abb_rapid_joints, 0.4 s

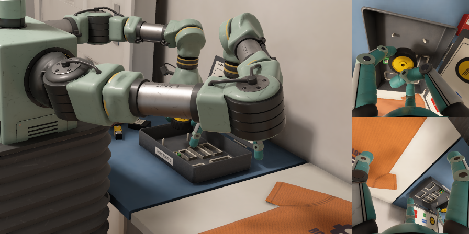R joints 110 72 -92 126 -119 124 101, 360 -351 981, 0 0 -100, 0 100 0, 142, tips 0 -82 147, 71 41 147, -71 41 147. L joints 87 9 -85 76 -132 114 62, 546 0 879, 0 1 -100, 84 55 0, 55, tips 0 -28 102, 33 -20 147, -34 -20 147. Torso joints 294. Base. Camera -532 -1134 1494, 63 68 -37, 75 -66 6
T_ROB_R: MoveAbsJ [109.6,72.0,-92.3,125.6,-118.9,124.0,101.4], vmax, fine, tool0;
T_ROB_R: g_MoveTo 142.1;
T_ROB_R: Set_thumb [0.0,-81.8,146.7];
T_ROB_R: Set_index [70.7,40.8,146.7];
T_ROB_R: Set_middle [-70.8,40.7,146.7];
T_ROB_L: MoveAbsJ [87.3,8.9,-85.5,75.9,-131.7,114.4,62.2], vmax, fine, tool0;
T_ROB_L: g_MoveTo 54.8;
T_ROB_L: Set_thumb [0.0,-28.3,102.5];
T_ROB_L: Set_index [33.1,-19.6,147.0];
T_ROB_L: Set_middle [-34.2,-19.6,147.5];
Set_torso [294.3];
Set_base [0.0,0.0,0.0];

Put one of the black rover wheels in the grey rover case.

T_ROB_R: MoveAbsJ [109.7,72.1,-92.3,125.6,-118.8,124.0,101.4], vmax, fine, tool0;
T_ROB_R: Set_index [70.7,40.7,146.8];
T_ROB_L: MoveAbsJ [85.4,7.2,-86.7,61.2,-131.6,109.5,56.2], vmax, fine, tool0;
T_ROB_L: g_MoveTo 39.3;
T_ROB_L: Set_thumb [0.0,-28.6,101.6];
T_ROB_L: Set_index [17.5,-18.9,143.6];
T_ROB_L: Set_middle [-18.3,-18.1,144.2];
